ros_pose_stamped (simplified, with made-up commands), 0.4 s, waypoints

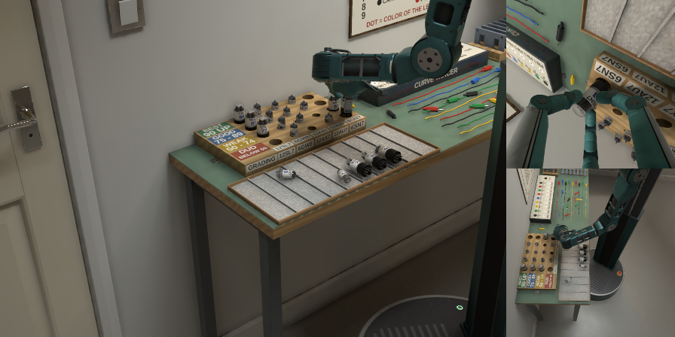R 244 -330 88, -8 -62 -78, 91 27 -31, 27, tips 0 -24 152, 16 9 150, -20 12 152. Base. Camera 588 1357 859, -4 -87 -49, -100 8 -4
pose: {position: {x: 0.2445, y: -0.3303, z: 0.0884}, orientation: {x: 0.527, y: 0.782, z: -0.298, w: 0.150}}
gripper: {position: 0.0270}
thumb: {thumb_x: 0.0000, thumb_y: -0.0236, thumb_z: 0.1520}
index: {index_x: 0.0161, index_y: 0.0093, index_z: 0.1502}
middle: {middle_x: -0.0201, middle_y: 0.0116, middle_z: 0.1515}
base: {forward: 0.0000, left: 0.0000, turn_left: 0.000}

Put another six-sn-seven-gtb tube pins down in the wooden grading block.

pose: {position: {x: 0.2445, y: -0.3335, z: 0.0796}, orientation: {x: 0.527, y: 0.782, z: -0.298, w: 0.149}}
gripper: {position: 0.0114}
thumb: {thumb_x: 0.0000, thumb_y: -0.0203, thumb_z: 0.1508}
index: {index_x: 0.0163, index_y: 0.0097, index_z: 0.1504}
middle: {middle_x: -0.0165, middle_y: 0.0083, middle_z: 0.1496}
